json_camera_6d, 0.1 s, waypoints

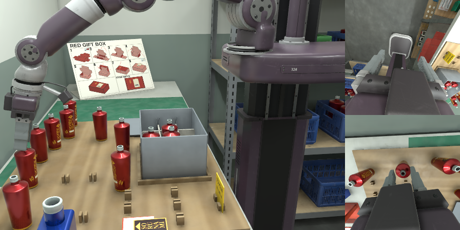R -368 64 791, -22 94 26, -26 -32 91, 43. L 438 -8 648, 0 94 33, -99 4 -11, 94. Base. Camera 1277, 0 -94 -33
{"right": {"position": [-0.368, 0.064, 0.791], "rotation": [-0.940, -0.138, -0.311, -0.255, -0.318, 0.913], "gripper": 0.043}, "left": {"position": [0.438, -0.008, 0.648], "rotation": [0.113, 0.325, -0.939, -0.994, 0.041, -0.105], "gripper": 0.094}, "base": [0.000, 0.000, 0.000]}

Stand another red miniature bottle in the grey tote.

{"right": {"position": [-0.367, 0.072, 0.795], "rotation": [-0.941, -0.137, -0.309, -0.256, -0.312, 0.915], "gripper": 0.043}, "left": {"position": [0.439, -0.008, 0.648], "rotation": [0.113, 0.325, -0.939, -0.994, 0.040, -0.106], "gripper": 0.094}, "base": [0.000, 0.000, 0.000]}
